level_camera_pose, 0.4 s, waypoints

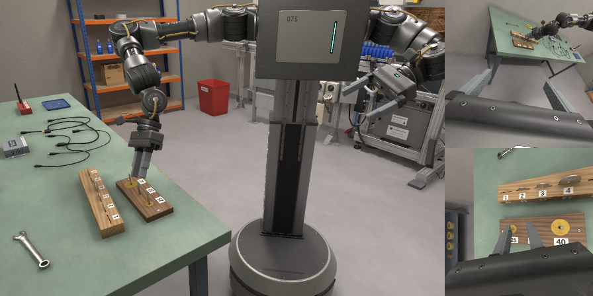R -236 432 752, -17 81 -55, -70 30 65, 31. L 356 233 775, -87 50 -6, -21 -27 94, 110. Camera 1375, 0 42 91, 100 0 0
R441608438483581445430530565031 L589558444413550494479473594110

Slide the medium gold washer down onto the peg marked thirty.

R430606446477585453507550586035
